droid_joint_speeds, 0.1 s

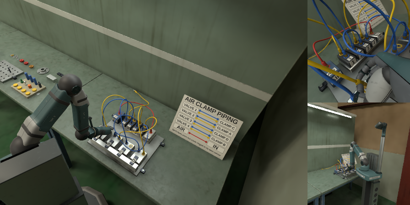R joints 79 45 143 -62 76, 179 -435 88, 68 -45 -58, -65 -73 -20, 0, tips 11 36 105, 19 55 109, 7 46 62. Torso joints 700. Base. Camera -627 -119 1156, 54 -48 -70, -59 -80 9

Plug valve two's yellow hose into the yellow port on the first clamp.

[-0.02, -0.29, -0.19, 1.10, 0.14, 1.00, 0.003, 0.011, -0.006, 0.005, -0.011, -0.010, 0.000, 0.000, 0.000, 0.000, 0.000, 0.000, 0.00]
